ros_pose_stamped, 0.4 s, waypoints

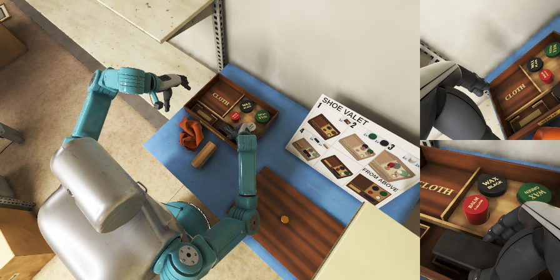R 606 -36 46, -16 58 -80, 97 -7 -25, 39, tips 15 19 124, 21 72 125, 4 74 125. L 500 132 326, 0 0 -100, -100 0 0, 96, tips 15 12 123, 21 -106 124, 4 -106 125. Base. Camera 249 -313 987, 26 33 -91, 61 -78 -11
right_pose: {position: {x: 0.6061, y: -0.0364, z: 0.0457}, orientation: {x: -0.719, y: -0.617, z: -0.135, w: 0.290}}
right_gripper: {position: 0.0391}
right_thumb: {thumb_x: 0.0151, thumb_y: 0.0193, thumb_z: 0.1244}
right_index: {index_x: 0.0211, index_y: 0.0724, index_z: 0.1252}
right_middle: {middle_x: 0.0041, middle_y: 0.0744, middle_z: 0.1255}
left_pose: {position: {x: 0.4997, y: 0.1325, z: 0.3262}, orientation: {x: -0.707, y: 0.707, z: 0.000, w: 0.000}}
left_gripper: {position: 0.0960}
left_thumb: {thumb_x: 0.0152, thumb_y: 0.0119, thumb_z: 0.1231}
left_index: {index_x: 0.0212, index_y: -0.1056, index_z: 0.1242}
left_middle: {middle_x: 0.0041, middle_y: -0.1062, middle_z: 0.1253}
base: {forward: 0.0000, left: 0.0000, turn_left: 0.000}

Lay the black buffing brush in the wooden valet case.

right_pose: {position: {x: 0.6077, y: -0.0363, z: 0.0459}, orientation: {x: -0.719, y: -0.617, z: -0.136, w: 0.290}}
right_gripper: {position: 0.0415}
right_thumb: {thumb_x: 0.0151, thumb_y: 0.0177, thumb_z: 0.1244}
right_index: {index_x: 0.0212, index_y: 0.0738, index_z: 0.1251}
right_middle: {middle_x: 0.0041, middle_y: 0.0760, middle_z: 0.1256}
left_pose: {position: {x: 0.4997, y: 0.1324, z: 0.3262}, orientation: {x: -0.707, y: 0.707, z: 0.000, w: 0.000}}
